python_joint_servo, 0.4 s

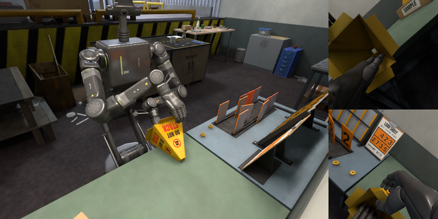R joints 62 16 -57 107 35 -93 55, 486 16 988, 1 10 -99, 97 23 4, 36, tips 15 21 124, 21 72 125, 4 72 125, -12 73 121, -28 74 110. L joints 32 18 -76 110 -17 -81 73, 402 -26 790, 29 -4 -96, -95 13 -29, 25, tips 55 -104 74, 26 -142 98, 5 -146 109, -18 -142 101, -40 -123 85. Torso joints 310. Base. Camera 1018 -504 1487, -66 54 -53, 62 79 3
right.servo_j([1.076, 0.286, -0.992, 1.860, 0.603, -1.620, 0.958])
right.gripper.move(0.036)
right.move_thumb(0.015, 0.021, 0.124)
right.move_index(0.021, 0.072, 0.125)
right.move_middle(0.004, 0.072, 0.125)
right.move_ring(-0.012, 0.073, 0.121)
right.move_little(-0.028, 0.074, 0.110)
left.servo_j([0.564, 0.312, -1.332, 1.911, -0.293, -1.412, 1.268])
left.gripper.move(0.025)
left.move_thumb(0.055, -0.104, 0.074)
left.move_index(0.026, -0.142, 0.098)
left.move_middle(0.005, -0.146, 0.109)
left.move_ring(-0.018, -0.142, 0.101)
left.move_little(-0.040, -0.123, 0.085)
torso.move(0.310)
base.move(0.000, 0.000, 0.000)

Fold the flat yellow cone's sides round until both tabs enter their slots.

right.servo_j([1.001, 0.353, -0.904, 1.973, 0.539, -1.719, 1.187])
right.move_little(-0.028, 0.075, 0.110)
left.servo_j([0.574, 0.310, -1.313, 1.927, -0.244, -1.437, 1.242])
left.gripper.move(0.021)
left.move_thumb(0.055, -0.104, 0.075)
left.move_index(0.026, -0.144, 0.097)
left.move_middle(0.004, -0.135, 0.118)
left.move_ring(-0.018, -0.145, 0.097)
left.move_little(-0.040, -0.123, 0.086)
